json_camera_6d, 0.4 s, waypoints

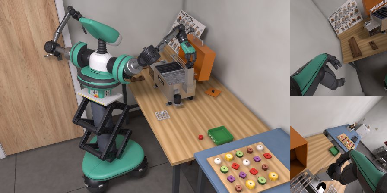R 297 -232 1829, 4 81 58, 57 46 -68, 22, tips 15 26 125, 24 61 125, 7 65 126, -10 42 56, -22 42 51. L -459 -527 2252, 4 82 58, -81 36 -46, 35, tips 15 -22 124, 24 -72 126, 6 -72 125, -10 -41 66, -22 -39 60. Base. Camera 1265, -4 -81 -58
{"right": {"position": [0.297, -0.232, 1.829], "rotation": [0.822, -0.357, 0.444, 0.568, 0.461, -0.682], "gripper": 0.022, "thumb": [0.015, 0.026, 0.125], "index": [0.024, 0.061, 0.125], "middle": [0.007, 0.065, 0.126], "ring": [-0.010, 0.042, 0.056], "little": [-0.022, 0.042, 0.051]}, "left": {"position": [-0.459, -0.527, 2.252], "rotation": [0.582, 0.452, -0.677, -0.812, 0.362, -0.457], "gripper": 0.035, "thumb": [0.015, -0.022, 0.124], "index": [0.024, -0.072, 0.126], "middle": [0.006, -0.072, 0.125], "ring": [-0.010, -0.041, 0.066], "little": [-0.022, -0.039, 0.060]}, "base": [0.000, 0.000, 0.000]}

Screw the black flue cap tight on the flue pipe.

{"right": {"position": [0.297, -0.232, 1.829], "rotation": [0.822, -0.357, 0.444, 0.568, 0.462, -0.681], "gripper": 0.035, "thumb": [0.015, 0.021, 0.124], "index": [0.024, 0.072, 0.125], "middle": [0.007, 0.072, 0.125], "ring": [-0.010, 0.041, 0.058], "little": [-0.022, 0.040, 0.055]}, "left": {"position": [-0.459, -0.527, 2.252], "rotation": [0.582, 0.452, -0.677, -0.812, 0.362, -0.457], "gripper": 0.035, "thumb": [0.015, -0.021, 0.124], "index": [0.024, -0.072, 0.126], "middle": [0.006, -0.072, 0.125], "ring": [-0.010, -0.041, 0.066], "little": [-0.021, -0.039, 0.060]}, "base": [0.000, 0.000, 0.000]}
